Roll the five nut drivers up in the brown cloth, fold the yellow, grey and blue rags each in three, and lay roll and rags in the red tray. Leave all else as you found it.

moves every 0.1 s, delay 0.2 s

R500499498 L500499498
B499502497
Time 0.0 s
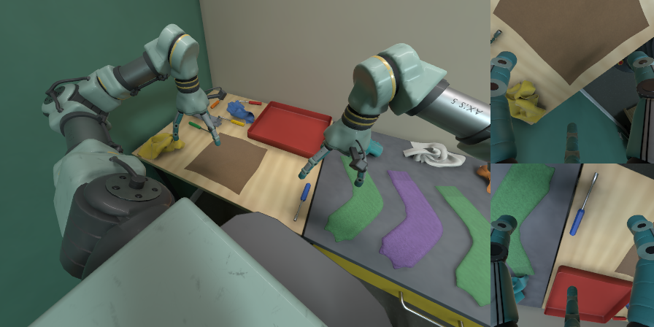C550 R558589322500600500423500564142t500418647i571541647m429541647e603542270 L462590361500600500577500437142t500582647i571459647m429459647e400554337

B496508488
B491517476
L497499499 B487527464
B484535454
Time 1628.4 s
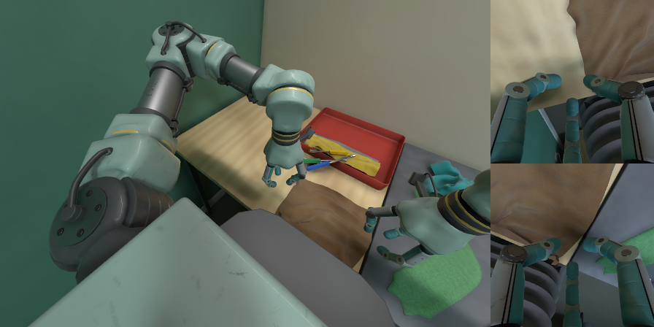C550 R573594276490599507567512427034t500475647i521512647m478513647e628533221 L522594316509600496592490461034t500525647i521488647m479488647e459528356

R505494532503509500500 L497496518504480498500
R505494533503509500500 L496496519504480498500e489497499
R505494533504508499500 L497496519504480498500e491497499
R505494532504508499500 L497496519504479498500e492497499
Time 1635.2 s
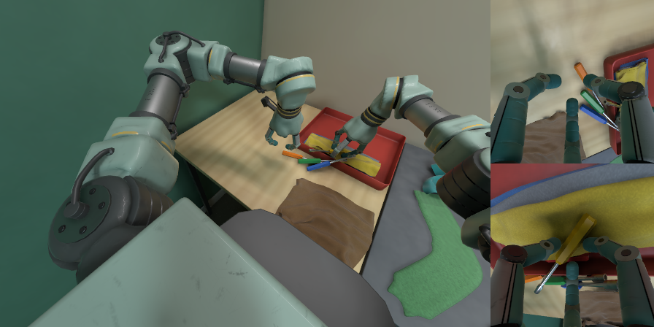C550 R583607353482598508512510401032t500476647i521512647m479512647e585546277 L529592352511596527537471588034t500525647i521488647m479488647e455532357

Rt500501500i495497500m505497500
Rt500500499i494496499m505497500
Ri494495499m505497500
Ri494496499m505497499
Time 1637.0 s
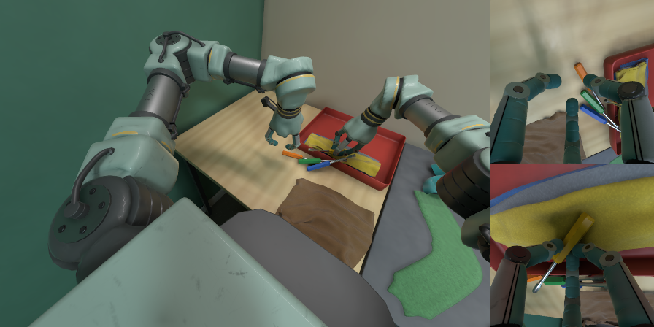C550 R583607353482598508512510401008t500479647i506505647m494504647e585546277 L529592352511596527537471588034t500525647i521488647m479488647e455533357

R500491497
R500488497
R500486497
R499486497
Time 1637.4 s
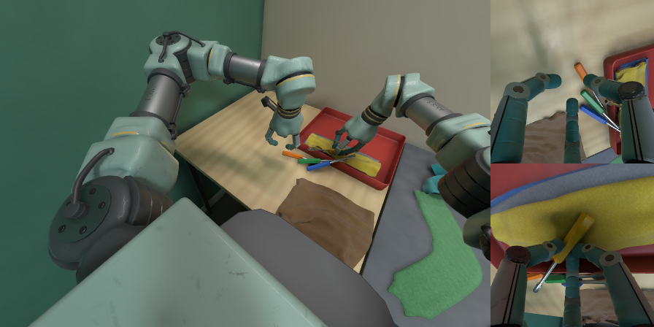C550 R583605353482598508512510401008t500479647i506505647m494504647e585545277 L529592352511596527537471588034t500525647i521488647m479488647e455532357

R499486497
R499486497
R499487497
R500488497
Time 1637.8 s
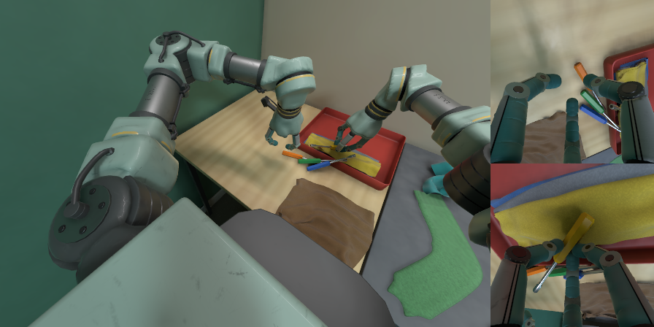C550 R582601353482598508512510401008t500479647i506505647m494504647e585543277 L529592352511596527537471588034t500525647i521488647m479488647e455532357

R500490497
R500492497
R499495496
hold
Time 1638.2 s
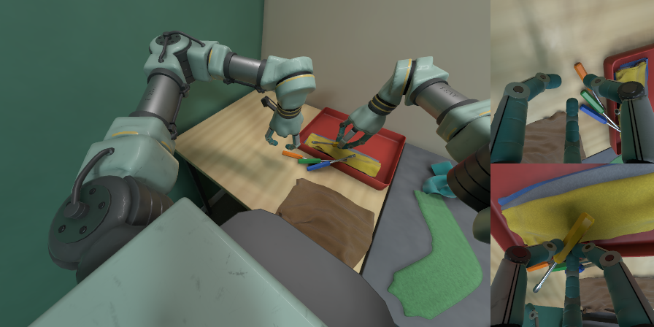C550 R583597353482598508512510401008t500479647i506505647m494504647e584540277 L529592352511596527537471588034t500525647i521488647m479488647e455532357

hold
hold
R500494496
R500490494
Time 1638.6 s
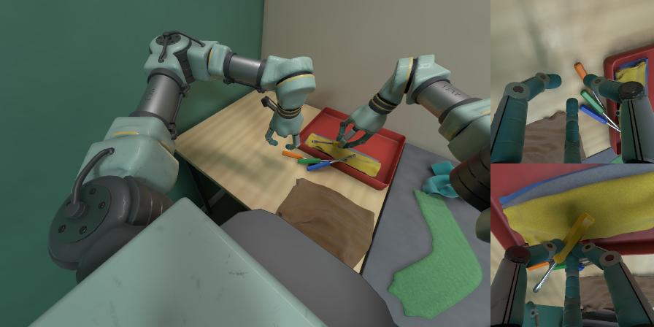C550 R582596353482598508512510401008t500479647i506505647m494504647e585540277 L529592352511596527537471588034t500525647i521488647m479488647e455532357

R500485492
R500483491500501500500
R499483488
R498485485500503500500 L501499499
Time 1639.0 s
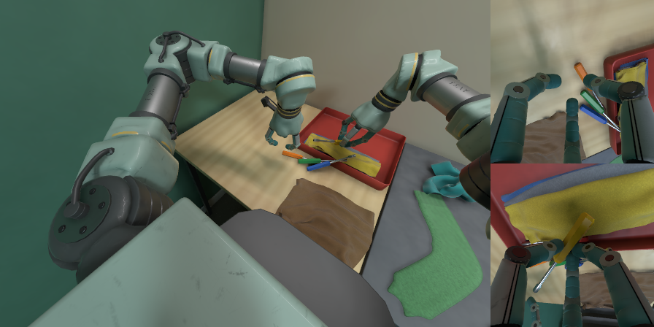C550 R583593351482598508512510401008t500479647i506505647m494504647e586538276 L529592352511596527537471588034t500525647i521488647m479488647e455532357

R494491478500506499500 L503501499
R491496472500510498500 L505502499
R488501465500513497500 L506503498
R487503461500515497500 L507503498
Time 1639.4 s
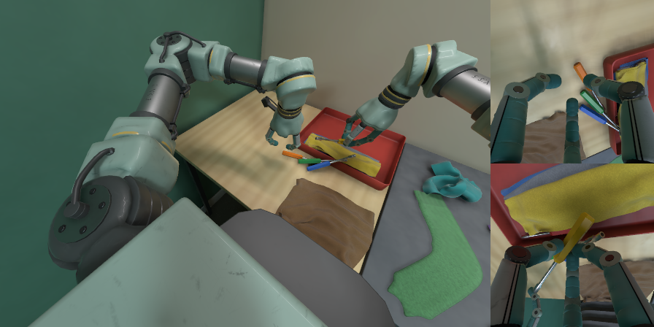C550 R581589346484598509507510401008t500479647i506505647m494504647e593534271 L530593352511596527537471588034t500525647i521488647m479488647e456533357

R486504459499515496500 L507503499
R485505459499516496500 L507503499
R485505460499516496500 L507503499
R485505460499516497500 L507504499
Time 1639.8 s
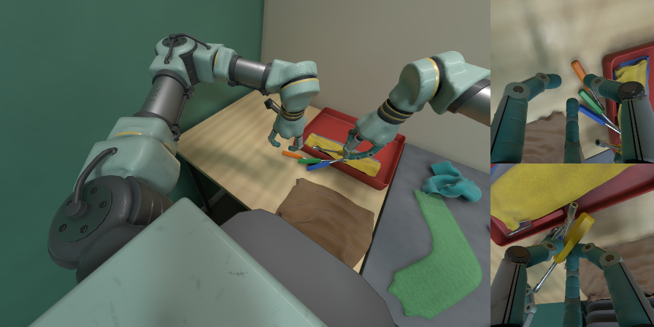C550 R577591333491599511490510401008t500479647i506505647m494504647e605534261 L532594352511596527537471588034t500525647i521488647m479488647e458534357

R485505460499516497500 L507504499
R486505460499516496500 L507504499
R486505460499516496500 L507503499
R487506461499515496500 L506503499
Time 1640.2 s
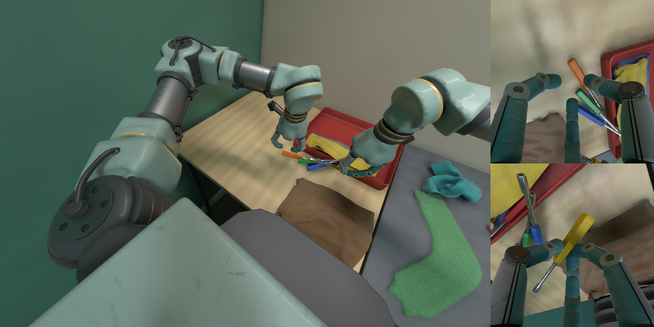C550 R572593319498599512470511405008t500479647i506505647m494504647e611533254 L535596352511596527537471588034t500525647i521488647m479488647e461535357

R488507466499513497500 L506504499
R490509471499510498500 L505506499
R492512476499508499500 L505507499
R494514478499507500500 L505508499
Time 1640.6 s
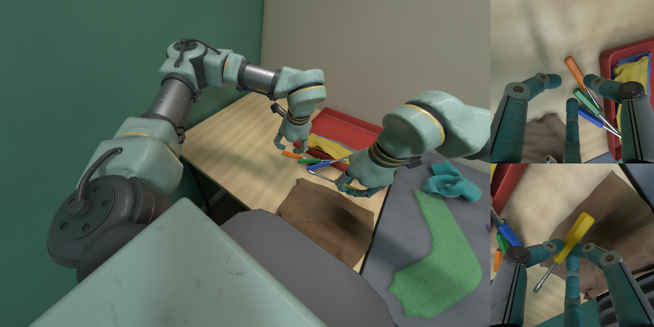C550 R567596307505599511454512412008t500479647i506505647m494504647e614533250 L537598352511596527537471588034t500525647i521488647m479488647e463536358

R494515479499507500500 L505508498
R494515480498506500500 L505509498
R494516480498506499500 L504508498
R495516481499506499500 L504508499
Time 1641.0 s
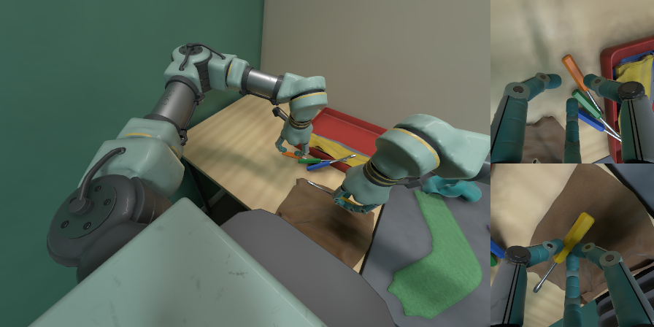C550 R565601299506599510447511416008t500479647i506505647m494504647e615537249 L539601352511596527537471588034t500525647i521488647m479488647e465538358

R496513484499505499500 L503507499
R497511488499504500500 L503505499
R498509492 L502503499
R498508494 L501502499
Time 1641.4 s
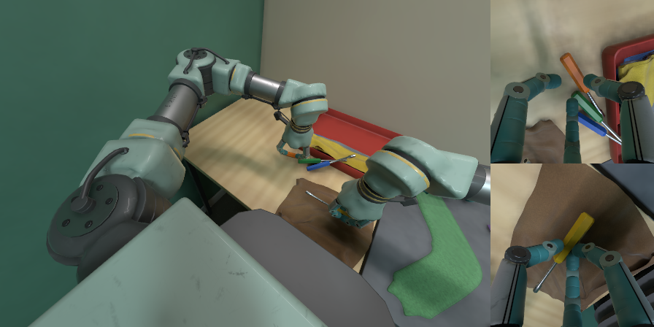C550 R563607293508599507441510420008t500479647i506505647m494504647e616541249 L540605352511596527537471588034t500525647i521488647m479488647e467540358

R499508496500501500500 L500501499
R499508498 L500501499
R500508499
R500506499 L500500500
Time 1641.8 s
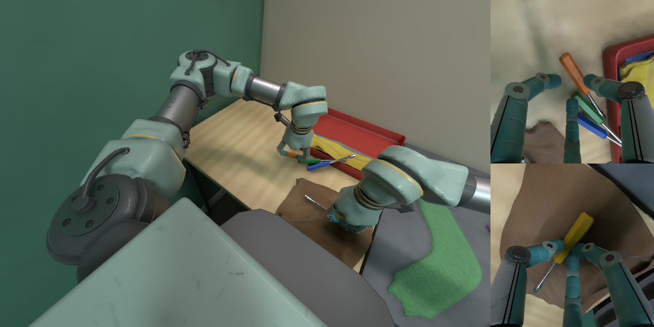C550 R563610291508599507439510421008t500479647i506505647m494504647e616544249 L541606352511596527537471588034t500525647i521488647m479488647e467541358

R500504499
hold
hold
R500501498m506496496 L500501500t500499500i498501499m501501500
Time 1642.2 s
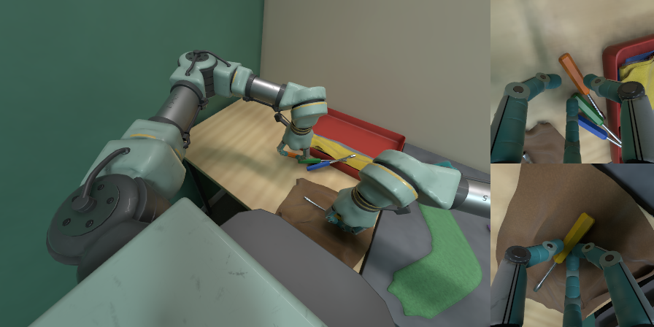C550 R563612291508599507439510421008t500479647i506505647m494504647e616545249 L541606353511596527537471588034t500525647i521488647m479488647e467541358

R500500498500500500500t500505498i497497497m502498497 L499503501i500501500m501500500
Rt500501499i507503499m493503499 L499505503
Rt500499500i513506500m487507500 L498506503
Rt500498500i514507501m487507501 L498506503
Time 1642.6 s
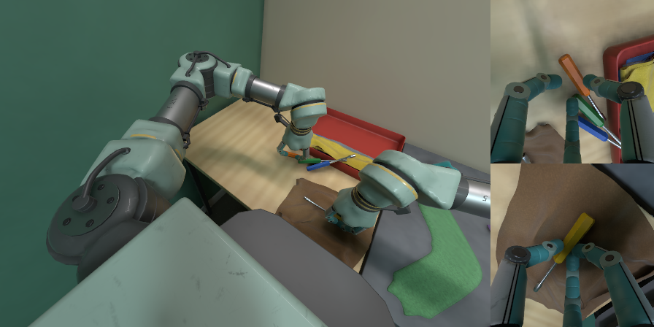C550 R563612291508599507439510421009t500479647i506505646m493505646e616545249 L541607353511596527537471588032t500524647i521488647m480488646e467542358

Ri512506501m488506501 L499507502500501500500
Ri505502500m495502501 L500507502
Ri501500500 L501507502
L501505501
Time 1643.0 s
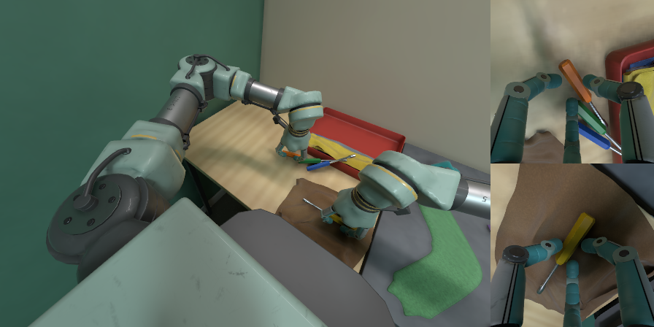C550 R563612291508599507439510421030t500477647i520512647m480512646e616545249 L540610354511596526538471588032t500524647i521488647m480488646e467543358

Rm501500500 L500504501
L500502500m499500500
hold
hold
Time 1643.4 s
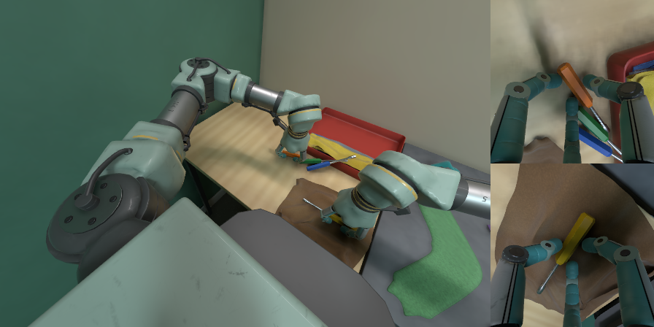C550 R563612291508599507439510421031t500476647i520511647m480512647e616545249 L540612355511596526538471588032t500524647i521488647m480488646e467545358

Li500499500
hold
R500499501
hold
R500499501
hold
Li499499500
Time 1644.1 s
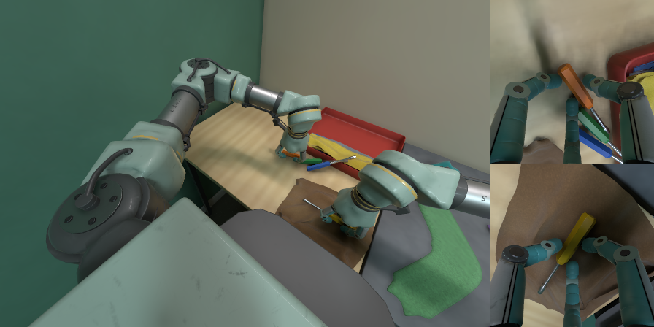C550 R563612291508599507439510421030t500476647i520511647m480512647e616545249 L540613355511596526538471588032t500524647i521488647m479488646e467545358

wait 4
R500497499 Lt500495500i496502500m504502500
R500495499
R500492499 Lt500495500i496503500m504502500
R500489499 Lt500495500i496503500m504503500
R500486499 Lt500500499i496503500m504503500
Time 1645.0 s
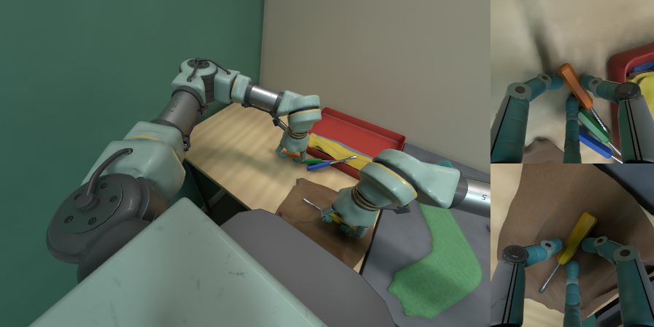C550 R563612292508599507439510421031t500476647i520511647m480512647e616545249 L540613355511596526538471588027t500521647i518489647m481489647e467545358

R500484499 Li495503500m504503500
R499483499 Lt500500499i494503499m505503499
R499483499 Li494503499m505503499
R500485499 Lt500500501i495503499m505503499
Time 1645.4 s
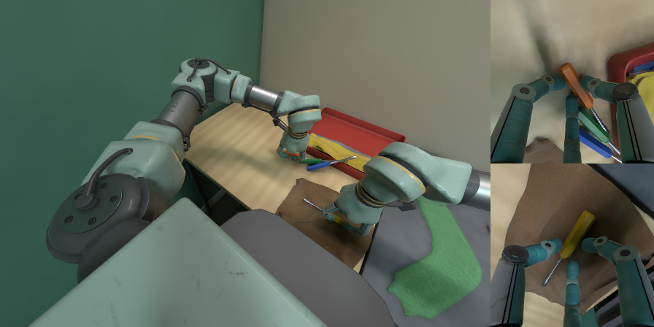C550 R563608292508599507439510421031t500476647i520511647m480512647e616542249 L540613355511596526538471588021t500521647i515491647m485491647e467545358

R500488498 Li495503500m504503500
R500492498 Lt500499500i496503500m504503500
Li495504500m504503500
Li494504499m505504499
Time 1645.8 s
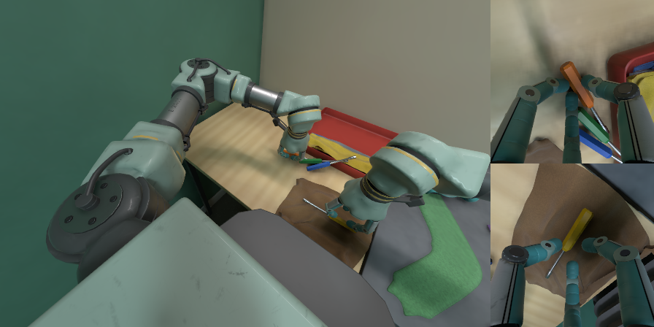C550 R563603292508599507439510421031t500476647i520511647m480512647e616539248 L540613355512596526538471588016t500522648i510493647m489493647e467545358

L500499499m506504499
Lt500495498i496503497m503503498
R500499500 Lt500489496i490507493m509506494
R502496500 L498498500t500484494i485510489m514509490e499496500
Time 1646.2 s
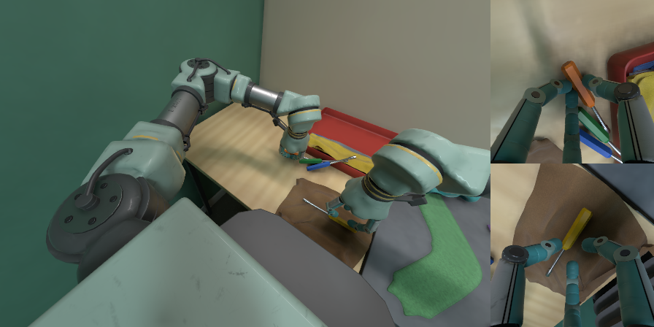C550 R563602292508599507439510421031t500476647i520511647m480512647e616538248 L540613355512596526538471588011t500523648i507495648m492495647e467545358

R504492500 L495497501t500484493i483510488m516510489
R507489500 L493496502
R508488500 L492496502
R511490500501499501500 L491495503
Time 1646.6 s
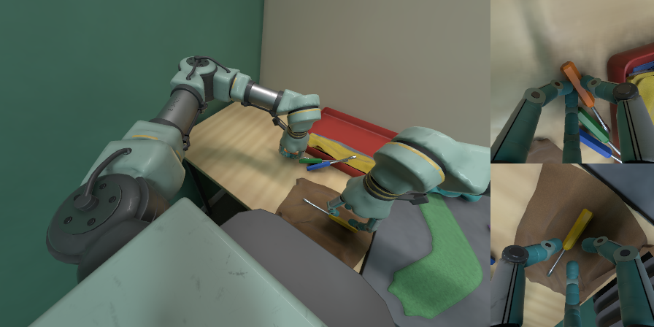C550 R564601292508599507439510421031t500476647i520511647m480512647e616537248 L540612356512596526538471588008t500520647i505495647m494495646e466544358

R514491500502498501500 L491495503
R517492499503497502500 L490495504
R519493498504496502500 L490495504
R521494498504496502500 L489496504
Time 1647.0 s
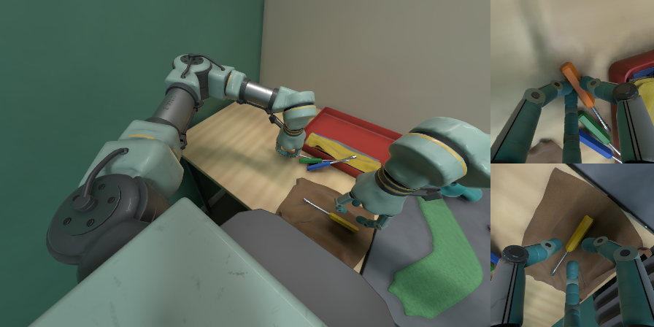C550 R567597292507599508440510421031t500476647i520511647m480512647e618535244 L537611357512596526538471588007t500519646i505495647m494495647e463543358

R522494498504496502500 L489496504
R522494498504496503500 L489496503
R521494498504496503500 L489494503
R522494498504497503500 L490491502
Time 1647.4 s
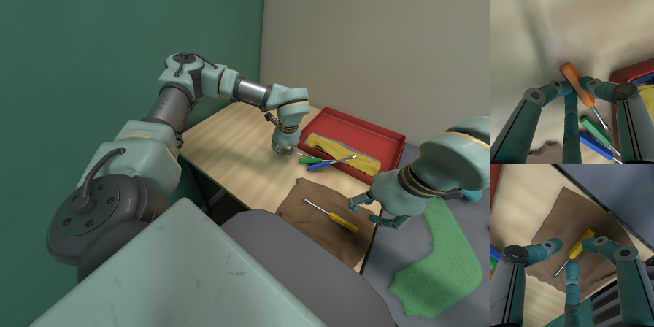C550 R575595292504599513444513418031t500476647i520511647m480512647e623535236 L533610359512596526538471588007t500519646i505495647m494495647e458542358

R522495499504497502500 L491486501
R523495500504497502500 L493481500
R522496500504497502500 L495477498
R521496500504498502500 L497476495
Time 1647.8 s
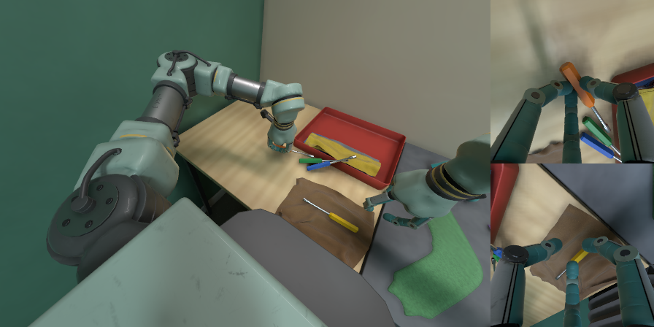C550 R582593292499598518447515417031t500476647i520511647m480512647e626536227 L530607360512596526538471588007t500519646i505495647m494495647e454541358

R519497500504498502500 L498476493
R515497500 L500482484500502500500
R509498500 L503488475500504500500
R504498500501500500500 L506494466500506500500
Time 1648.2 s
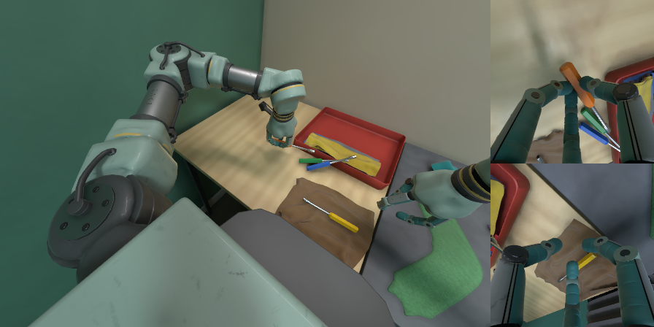C550 R590592293496597522449517416031t500476647i520511647m480512647e629538220 L528600359512596526538471588007t500519646i505495647m494495647e453537358

L508497462500507500500
L508498460500508500500
R499499499 L508499459500508500500
L508499459500507500500
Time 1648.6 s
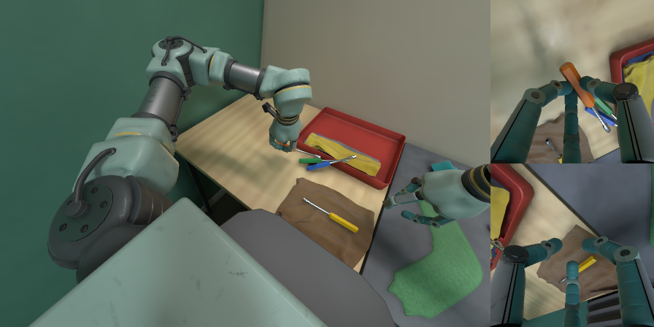C550 R593592293496597524449518416030t500476647i520511647m480512647e629538218 L530597349513596526543471585007t500519646i505495647m494495647e456535358

L508499459500507500500
R499499499 L508500461500507500500
L508502463500506500500
L509504466499504500500
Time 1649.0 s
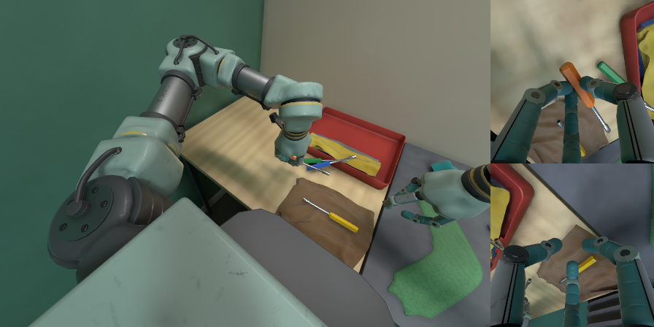C550 R593592293496597524449518416030t500476647i520511647m480512647e629538218 L533597334516596525551471581007t500519646i505495647m494495647e465534357

L509507468
L509508469499502500500
L509509469
L509508470500502499500
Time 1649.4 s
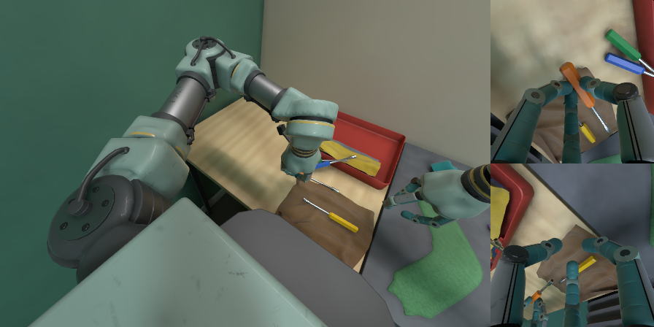C550 R593592293496597524449518416030t500476647i520511647m480512647e629538218 L536598322517596524556471578007t500519646i505495647m494495647e476534356

L509509470
L508509470
L508509470500502500500
L508508472
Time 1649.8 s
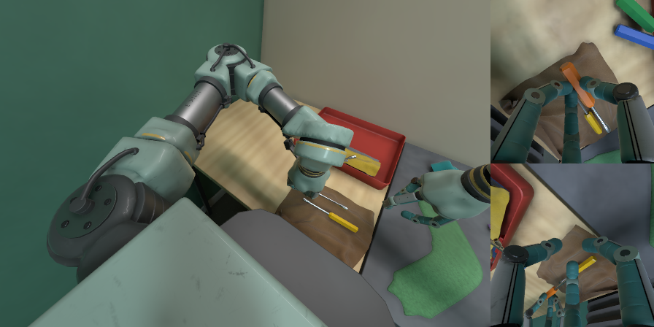C550 R597596300495597524450518415030t500476647i520511647m480512647e634542225 L544606318518596523556471577007t500519646i505495647m494495647e491541359

L507508475
L505508482
L503509489
L501509495499501499500
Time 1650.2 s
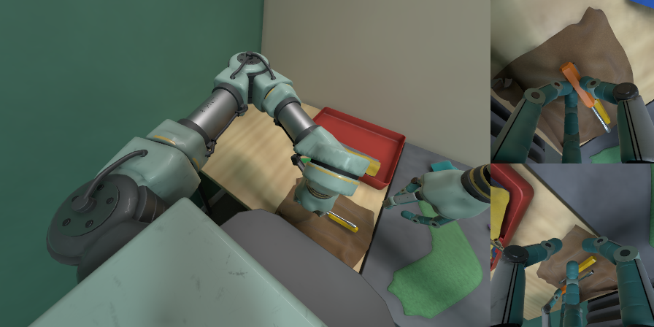C550 R597596300495597524450518415030t500476647i520511647m480512647e634542225 L547610308518596523558471576007t500519646i505495647m494495647e503544354

L500509498
L499508500
L500507501500500500500
L500505501
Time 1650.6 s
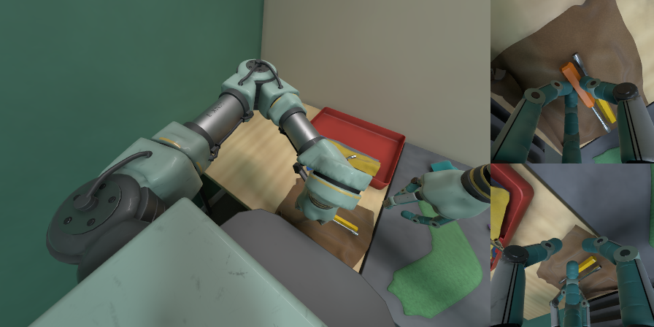C550 R597596300495597524450518415030t500476647i520511647m480512647e634542225 L548613305519596522558471576007t500519646i505495647m494495647e506547353

L501503502
hold
hold
hold
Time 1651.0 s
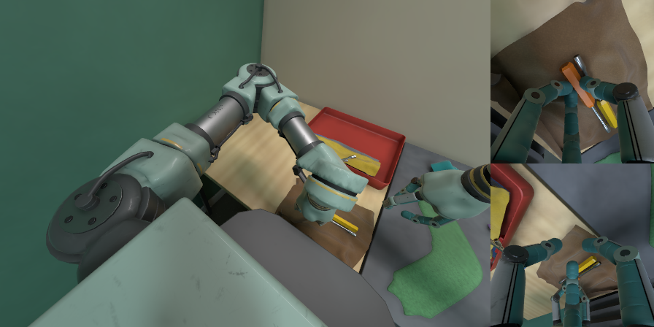C550 R597596300495597524450518415030t500476647i520511647m480512647e634542225 L549616305518596522558471576007t500519646i505495647m494495647e506549353

hold
hold
L498499500
R498498500 L498499501
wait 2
R498499500
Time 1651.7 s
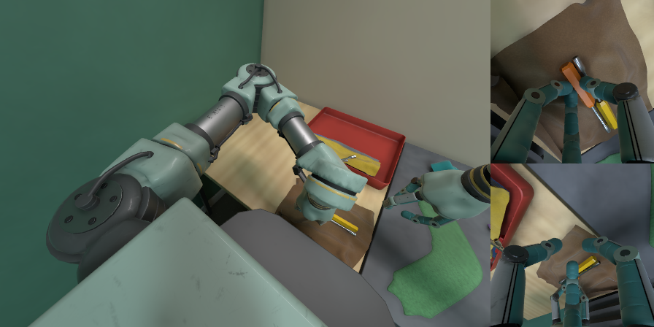C550 R597596300495597524450518415030t500476647i520511647m480512647e634542225 L549616306518596522558471576007t500519646i505495647m494495647e506549353

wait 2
Lt500488495i487510490m513509490
Lt500493497i497504495m503504495
Lt500500499i509497499m492497499
Lt500502500i513495500m488495500
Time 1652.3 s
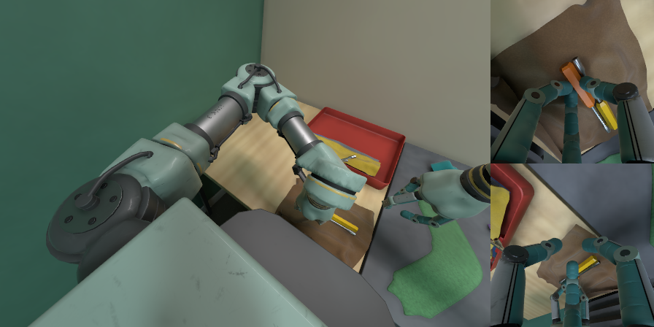C550 R597596300495597524450518415030t500476647i520511647m480512647e634542225 L549616306518596522558471576007t500519646i505495647m494495647e505549353

Li513496501m488496501
Li510496501m491497501
Li504498501m496498501
Lm499499500
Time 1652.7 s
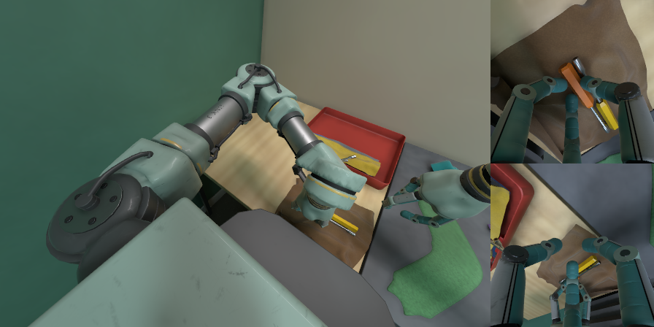C550 R597596300495597524450518415030t500476647i520511647m480512647e634542225 L549616306518596522558471576022t500521646i515491646m485491646e505549353

Li499500500
hold
hold
hold
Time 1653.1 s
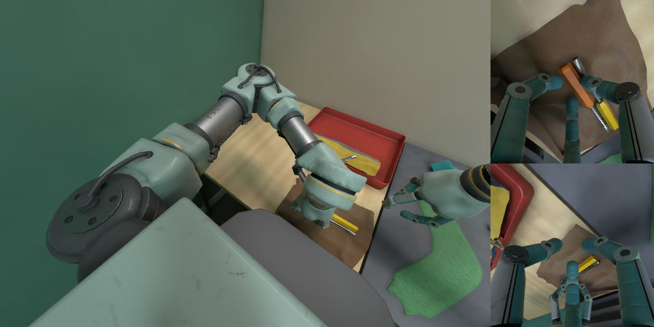C550 R597596300495597524450518415030t500476647i520511647m480512647e634542225 L549616306518596522558471576028t500521646i519489647m481489646e505549353

hold
hold
L498495499t500503500i502499500m498499500
L497490498
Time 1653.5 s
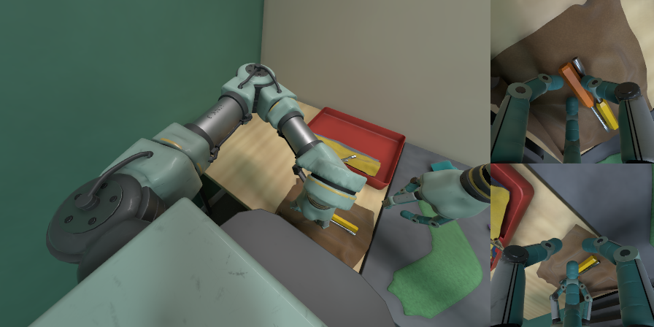C550 R597596300495597524450518415030t500476647i520511647m480512647e634542225 L549616306518596522558471576027t500521646i519489647m481489646e505549353

L497485498t500502500
L497484498500501500500
L497483500500504500500
L497484503501508501500
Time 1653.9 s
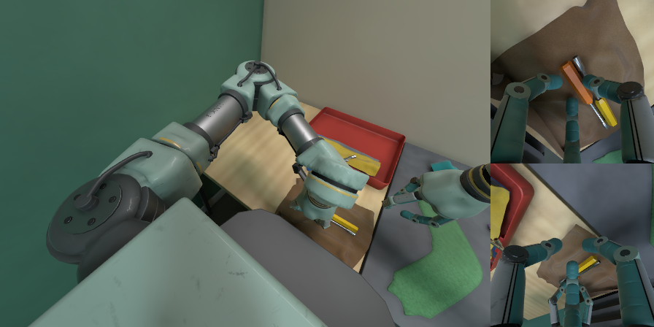C550 R597596300495597524450518415030t500476647i520511647m480512647e634542225 L548613305518596522558471576032t500524646i520488647m480488646e505547353

L497487508501513502500
L498490512501518503500
L498492515500521504500
L498493515500522504500
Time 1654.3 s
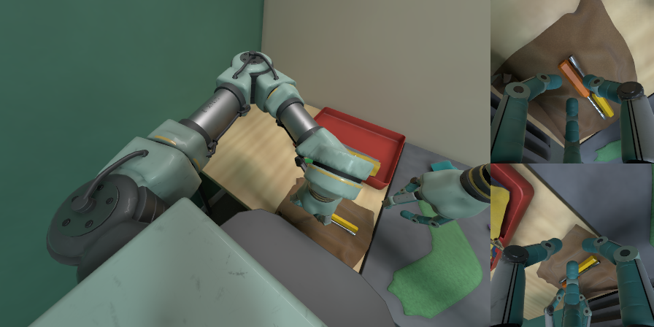C550 R597596300495597524450519415030t500476647i520511647m480512647e634542225 L548608306519596521565471570032t500524646i520488647m479488646e503542354

L497494515500522504500e475489509
L497493515501522503500e477489507
L498493515501522503500
L498493515501523503500
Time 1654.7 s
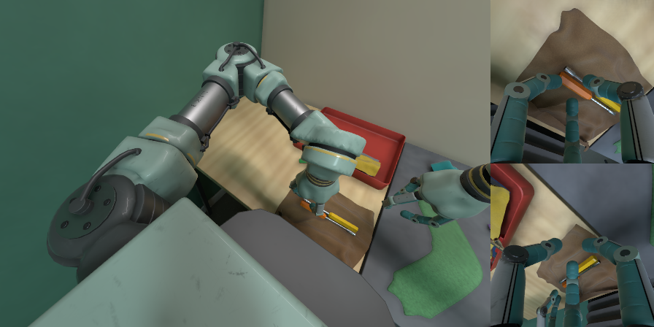C550 R597596300495597524450518415030t500476647i520511647m480512647e634542225 L547606312519597516583475551032t500524646i520488647m479488646e495539357

L498494515500523504500
L498493515500522504500
L498493515501522504500
L498493515501522503500
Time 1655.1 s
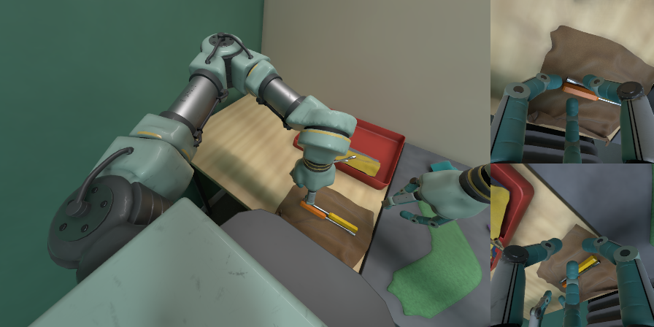C550 R597596300495597524450518415030t500476647i520511647m480512647e634543225 L547604317519597511594478525032t500524646i520488647m479488646e487536359

L498494514501522503500
L499493515500522503500
L499493514500522503500
L499494515501522503500
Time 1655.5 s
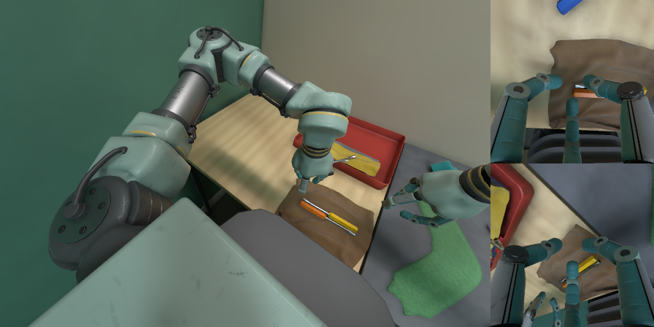C550 R592592293496597524449518416030t500476647i520511647m480512647e629538218 L542598316517598507598483497032t500524646i520488647m479488646e477529355

L499495515501523502500
L500496515501523501500
L502497516500522499500
L503499516500522498500
